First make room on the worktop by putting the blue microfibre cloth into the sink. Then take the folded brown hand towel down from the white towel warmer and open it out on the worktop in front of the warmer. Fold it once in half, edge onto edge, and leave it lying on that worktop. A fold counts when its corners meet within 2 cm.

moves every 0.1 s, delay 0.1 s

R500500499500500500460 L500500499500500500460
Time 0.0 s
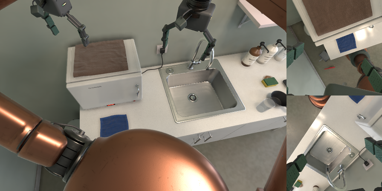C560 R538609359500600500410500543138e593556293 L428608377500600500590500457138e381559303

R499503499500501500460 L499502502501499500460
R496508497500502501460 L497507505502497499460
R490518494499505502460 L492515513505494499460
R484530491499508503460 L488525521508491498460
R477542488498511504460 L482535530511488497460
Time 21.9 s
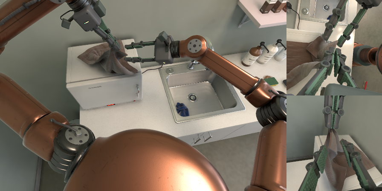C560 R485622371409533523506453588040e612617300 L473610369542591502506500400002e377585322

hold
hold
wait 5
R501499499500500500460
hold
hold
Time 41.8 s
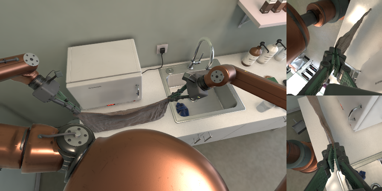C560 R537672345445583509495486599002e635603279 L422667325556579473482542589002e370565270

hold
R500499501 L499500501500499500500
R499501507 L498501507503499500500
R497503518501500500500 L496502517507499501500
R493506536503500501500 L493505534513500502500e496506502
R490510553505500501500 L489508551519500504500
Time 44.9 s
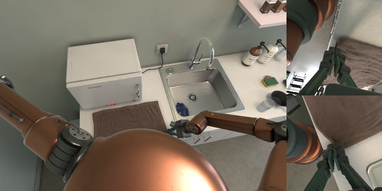C560 R541749321459591511494485599002e628634283 L428750295549587511480499598002e371613321

R501505496
hold
L500501499
hold
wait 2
R500499500500500499533 L500500499500500500534
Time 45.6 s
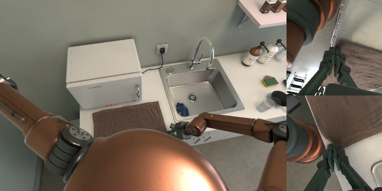C560 R541750321460591511494486599002e628634284 L428751294549587509480500598002e371614321

hold
R500499500 L500500500
hold
hold
hold
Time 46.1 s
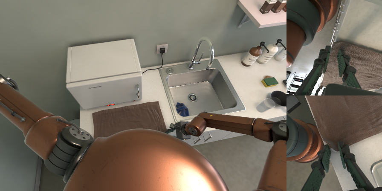C560 R541750321461591511494486599031e627634284 L428751294549587509480501598030e371614321

hold
hold
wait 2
R501498499 L500498500
R502492499500499499500 L501493499
R503486498499498497500 L501487499501500500500
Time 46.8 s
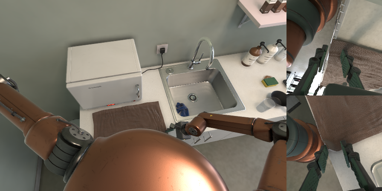C560 R541750320461591511494486599035e627633284 L428750294549587509480500598036e371614321

R502480495499496493500 L501481499503500500500
R499479491499494490500 L500479499505500501500
R494482489499493488500 L500481499506500501500e493484488
R491488488499492488500 L500485499507500501500e494491489
R490494490500494489500 L500490499507500501500e495496492
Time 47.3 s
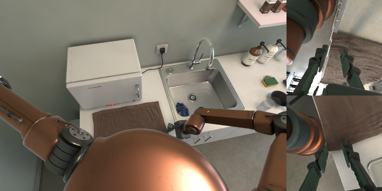C560 R541743318471595508486488598036e623624291 L428744294548587514480495598036e369608318

R491498492500495492500 Le497500494
R495500495500497494500
L501499500502500500500
hold
hold
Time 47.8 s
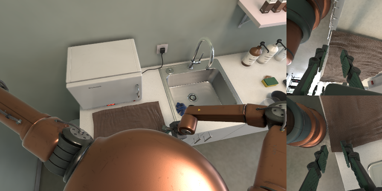C560 R538742316478597507481489597036e618622295 L428742294547586518480490598036e368607316

hold
R500500500
R498504500 L500504499
R496509499 L500509499
R494517499 L499517498
R493523499 L499523498
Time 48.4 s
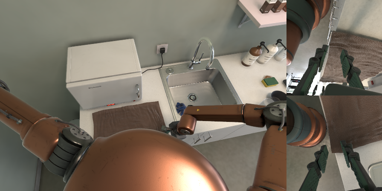C560 R538744316478597506480489597036e617622296 L428743293547586519480490597036e368609317

R493526499 L499525498
R494525500 L499524499
R496519499 L499519499
R498513499 L499513499
hold
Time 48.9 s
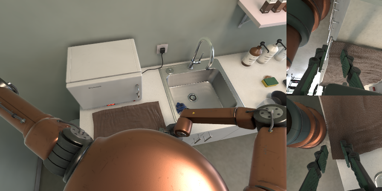C560 R535752315478597506480489597035e614630297 L428752293548586519480490598036e370618319

L500503499
hold
hold
R501501500500500500464 L500501500500500500464
hold
R501500500 L500500499
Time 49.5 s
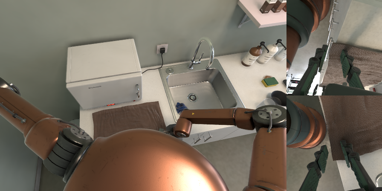C560 R535753315478597507480489597034e613631297 L427753293548586519480489597035e370620319

L500500499
hold
hold
hold
hold
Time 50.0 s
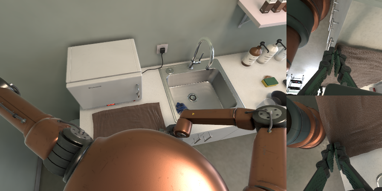C560 R535753315478597506480489597005e613631297 L427753293548586519480489597003e370620319

hold
R500500503
hold
hold
R499495506500500500500 L499495503499500500500
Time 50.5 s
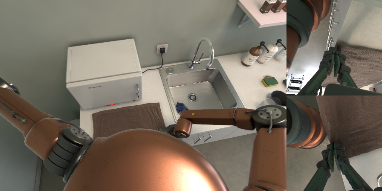C560 R535753315478597506480490598003e613631297 L427753293548586519480489597002e370620319

R498489510499500500500 L499490507498500500500
R497479517 L498480516
R496469522e498478506 L497471524
R495460532501500500500e498472507 L495462535501500500500
R493456541503500501500e497471507 L493458543503500501500
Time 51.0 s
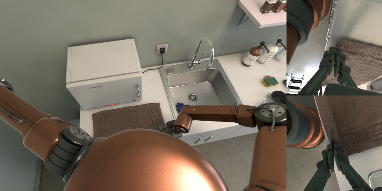C560 R534746321478597505480490598003e613626298 L426746299547586518480491598002e369609317

R491459549507500502500 L492460551507500501500
R489464555510500503500 L491464557511500502500
R489475560514500503500 L490475560514500502500
R488487561515500503500 L489486563515500503500
R489501563516501503500 L488501563516500503500
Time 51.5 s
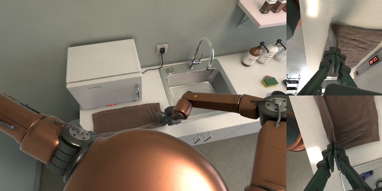C560 R531734339476596515480480596003e611620300 L423734318546585527481480596002e368594311

R489512563516501503500 L489512564516500503500
R489520559516501503500 L489521560515500503500
R491525553514500503500 L491525555513500503500
R492528545512500502500 L491527546511500503500
R494529538510500502500 L493527538509499502500e509532522
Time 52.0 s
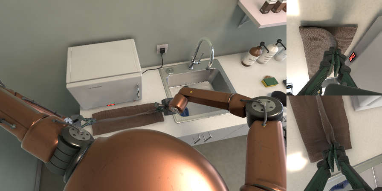C560 R526740363472590533482461590003e604629302 L419741342543580543482461590002e370601317

R495528532508500501500 L494526531507499502500e510530521
R496525526506500501500 L495524525506499501500
R497520519505500501500 L497519519
R498514513 L498513513503500501500
R499508507 L499508507
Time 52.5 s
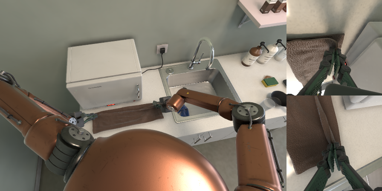C560 R524748372471587540482454587003e598638302 L417749351542577549482454587002e372610322

hold
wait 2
R500501500
hold
hold
R501496497499500499500 L500495497
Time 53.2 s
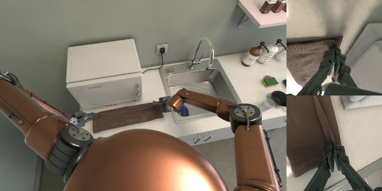C560 R524750374470586541483453587003e597640302 L417751353541577549483454587002e373612324

R502491493497500499500 L501490493499500500500
R504481485494500498500 L502482486496500500500
R506473478490500498500 L504474478494500499500
R508464469487500497500e517465502 L505465469492500498500
R509460461483500497500e518463501 L507460462490500498500
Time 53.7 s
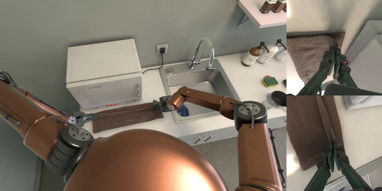C560 R525745370472589535482459589003e599636303 L417745349541578546482457589002e372607321

R509458455481500497500 L508458457489500498500
R510460452480500496500 L509460455489500498500
R509466457481500496500 L509466459491501497500
R507475466482500497500 L507474468493501498500
R503488485485500498500 L504488486498501499500
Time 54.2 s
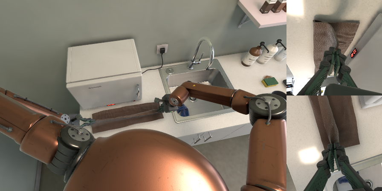C560 R528730354477596515481481596003e606622303 L420731334543583536481469593002e368591310

R499501505488500498500 L500502504502500500500
R495514524491500498500 L496516523506500501500
R493524537 L493526535509500502500
R492529541497500499500 L492530540510500502500
R492531539 L492532538510500502500
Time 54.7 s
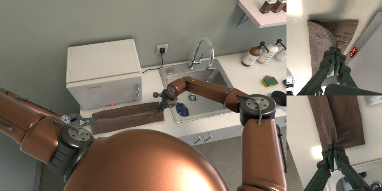C560 R528732358479598500480495598003e600627305 L420733338543581540482465592002e368592311

R494531534 L493532533508499502500
R495531530 L494532529507499502500
R496528526 L495530525506499502500
R496526522 L496527521
R497520516 L497520516504500501500
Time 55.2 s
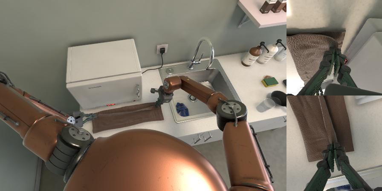C560 R525744371479598499480497598003e585640306 L417746350542578548482456588002e371605320

R498514511 L498514512e506516510
R500508506
L499504503
hold
hold
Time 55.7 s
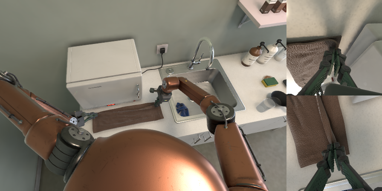C560 R524749374479598500481496598003e577646306 L416751354541576549483453587002e373612324

R500500500
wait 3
R501500500
hold
R501500501
hold
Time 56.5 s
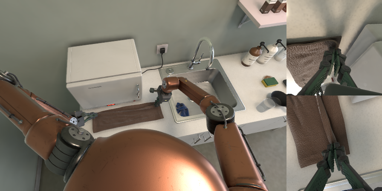C560 R524749375479598500481496598003e576646306 L416751354541576549483453587002e373612324

hold
hold
R500500499499500500531 L500499500500500500530
hold
hold
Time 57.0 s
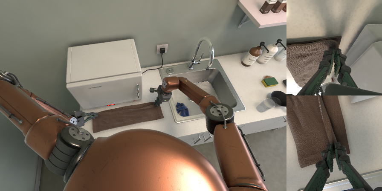C560 R524749375479598500481496598011e576647306 L416751354541577549483453587008e373612324

hold
L501500499
hold
hold
hold
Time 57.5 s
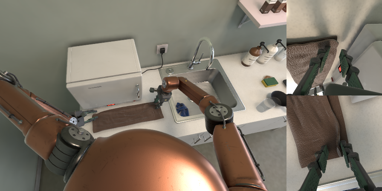C560 R524749375479598499481497598034e575647306 L416750354541576549483453587032e373612324

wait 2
R501499500
R501497501 L501497499
R500493502 L501494497
R500486504 L501488494
R500478505501500500500 L501481491
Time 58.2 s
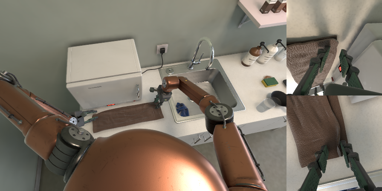C560 R524748375479598499481497598034e576646306 L416749353541577549483453587032e372610323

R503468505504500501500 L498472486
R506460502506500502500 L495464482
R511452499510500504500 L489456477
R514448495512499505500 L485451474
R515448492513499505500 L482451474
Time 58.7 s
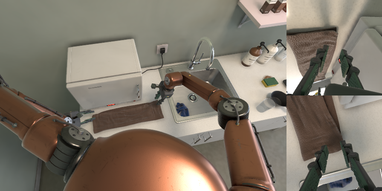C560 R526735376477597506481489598034e585637307 L415738347541577549483453587032e370601317

R514451491513499505500 L483455476
R512461492511500504500 L486465481
R508472494508500504500 L489475486
R505484496 L494485492
hold
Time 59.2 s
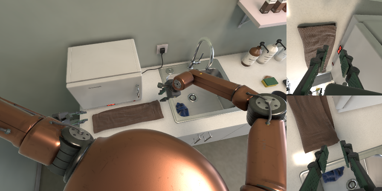C560 R531719374472594521481473594034e604623304 L408723340541577549483453587033e367585305

hold
hold
hold
L503507504500500500468
L506516509
L511529518
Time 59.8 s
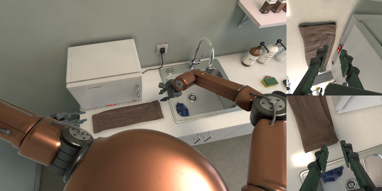C560 R531718374471593522481472594034e607622303 L408723340541577549483453587030e367584304

L514539524
L517546528
L518548528
L515546522e512548535
Re499496501 L510541516e512542529
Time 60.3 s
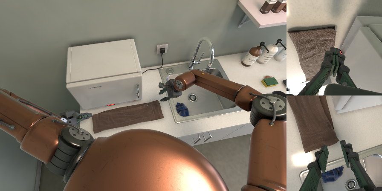C560 R531718374471593522481472594034e607622302 L413736347542576549483453587000e369598314

L504533510e510533521
L498525506e508524515
L494518504e505516509
L492514504e502512504
L492510504e502509503
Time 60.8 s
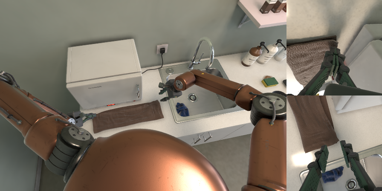C560 R531718374471593522481472594034e606621303 L414750352542576549483453587000e372611323

L493508503e501506502
L495505502e501503502
Le500502500
L498499500
L499495499
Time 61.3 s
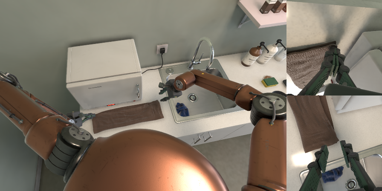C560 R531718374471593522481472594034e606621303 L412752354541576549483453587000e373613323

L499485498
L499475496
L497461488
L495451479
L493443470
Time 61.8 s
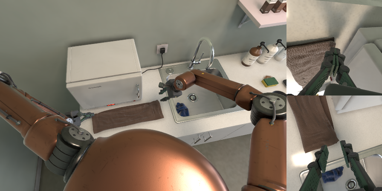C560 R531718374471593522481472594034e606621303 L411744352541577549483454587000e370603318

L492440466
L492446468
L494456474
L497472483
L499485490
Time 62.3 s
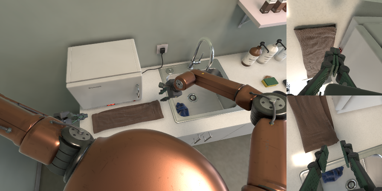C560 R531718374471593522481472594034e606621303 L408724341541577550483453587000e367584304

hold
hold
hold
hold
L500500500500500500540
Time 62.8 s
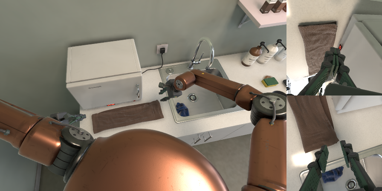C560 R531718374471593522481472594034e606621303 L408722339541577549483453587000e368582303

hold
L500500500
hold
hold
hold
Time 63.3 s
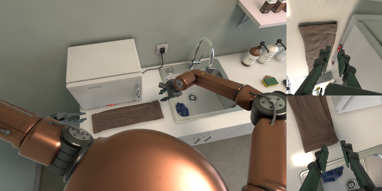C560 R531718374471593522481472594034e606621303 L408722339541577549483453587025e368582303

hold
hold
hold
hold
hold
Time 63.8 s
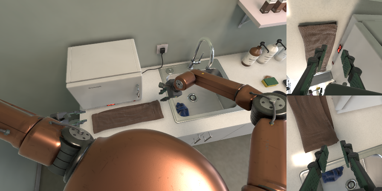C560 R531718374471593522481472594034e606621303 L408722339541577549483453587040e368582303

hold
hold
hold
hold
hold
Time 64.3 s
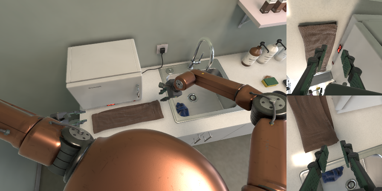C560 R531718374471593522481472594034e606621303 L408722339541577549483453587040e368582303

done
